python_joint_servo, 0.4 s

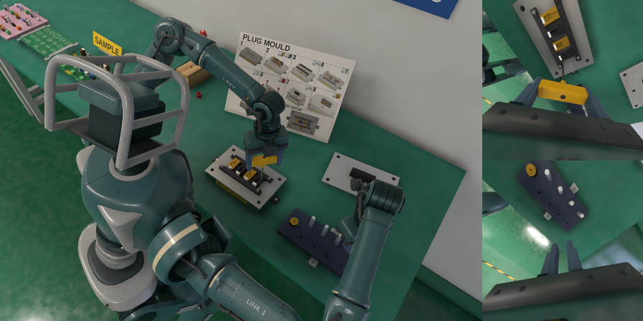R joints 130 75 -108 104 -75 109 -46, 381 -401 183, -1 0 -100, 97 -24 -1, 16. L joints 138 -1 -113 90 -38 71 141, 354 -84 179, -2 -5 -100, 93 -37 0, 75. Torso joints 260. Base. Camera -48 -517 944, 37 49 -79, 82 -57 2
right.servo_j([2.272, 1.317, -1.879, 1.822, -1.307, 1.897, -0.806])
right.gripper.move(0.016)
left.servo_j([2.401, -0.023, -1.973, 1.578, -0.656, 1.238, 2.467])
left.gripper.move(0.075)
torso.move(0.260)
base.move(0.000, 0.000, 0.000)

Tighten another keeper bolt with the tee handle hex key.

right.servo_j([2.272, 1.318, -1.879, 1.824, -1.307, 1.896, -0.805])
left.servo_j([2.417, -0.046, -2.008, 1.635, -0.646, 1.155, 2.624])
left.gripper.move(0.066)
